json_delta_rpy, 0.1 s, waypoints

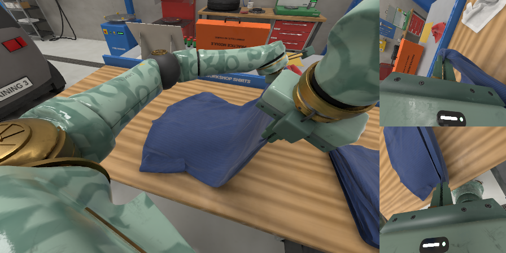R 392 71 1113, 27 24 -93, 4 -97 -23, 3. L 779 183 1075, 89 1 -46, -42 -39 -82, 4. Base. Head 43 46. Camera 141 55 1336, 51 48 -72, 68 -73 0

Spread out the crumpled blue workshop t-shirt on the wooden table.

{"right": {"position": {"x": -1.4, "y": 1.5, "z": 0.0}, "rotation": {"roll": 0.2, "pitch": 0.1, "yaw": 0.3}, "grip": 0.00}, "left": {"position": {"x": -1.4, "y": 1.5, "z": 0.0}, "rotation": {"roll": 0.0, "pitch": 0.2, "yaw": 0.2}, "grip": 0.02}, "base": {"forward": -0.1, "left": 0.3, "turn_left": 0.0}, "head": {"pan": -0.1, "tilt": 0.0}}
